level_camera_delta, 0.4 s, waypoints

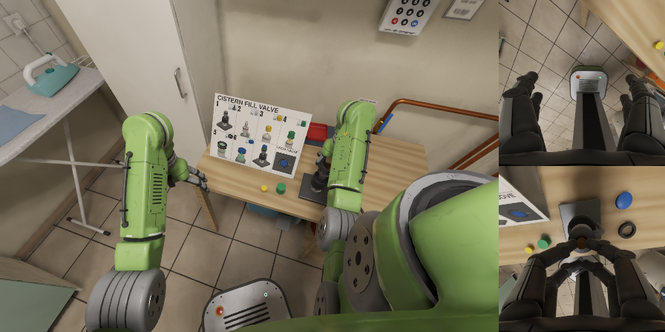R 286 641 429, 1 100 0, 91 0 -41, 9, tips 18 -13 146, 18 12 146, -18 6 144, -18 -6 144. L -207 571 302, 0 100 0, 96 0 29, 126, tips 18 74 147, 18 -74 147, -18 -74 147, -18 74 147. Base. Camera 837, 0 82 57, 100 0 0

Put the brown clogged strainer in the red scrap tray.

R500485500500500500491t500508497i500487495m500494497r500506497 L500500500500500500500 B500500500
